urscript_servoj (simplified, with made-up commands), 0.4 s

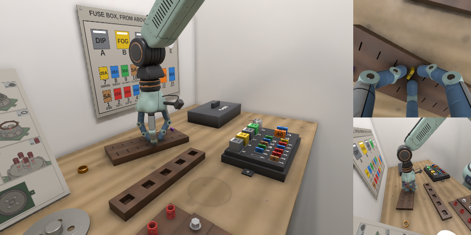R joints 14 42 80 2 50 -75, 557 -143 38, 0 0 -100, 51 86 0, 21, tips 0 -19 146, 16 9 147, -16 9 146. Torso joints 273. Base. Camera 241 308 282, 44 -84 -31, -89 -45 -4
servoj([0.2420, 0.7335, 1.3965, 0.0400, 0.8757, -1.3050])
rq_move(218)
set_thumb([0.000, -0.019, 0.146])
set_index([0.016, 0.009, 0.147])
set_middle([-0.016, 0.009, 0.146])
set_torso([0.273])
set_base([0.000, 0.000, 0.0000])

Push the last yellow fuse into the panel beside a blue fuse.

servoj([0.2434, 0.6934, 1.3891, 0.0387, 0.9230, -1.3041])
rq_move(219)
set_thumb([0.000, -0.018, 0.146])
set_index([0.015, 0.009, 0.146])
set_middle([-0.015, 0.010, 0.146])
